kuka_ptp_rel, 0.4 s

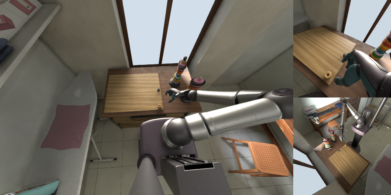R joints 82 63 46 126 28 7 -87, 378 -62 969, -10 42 -90, 97 22 0, 38, tips 15 10 125, 15 83 125, 7 44 74, -10 41 66, -22 39 60. Torso joints 846. Base. Camera 5 147 1712, 46 -3 -89, -7 -100 0

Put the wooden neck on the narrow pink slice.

PTP_REL {A1 -1.34, A2 17.00, A3 -3.67, A4 -2.96, A5 -7.23, A6 -9.89, A7 -4.60}
GRIP(38.7)
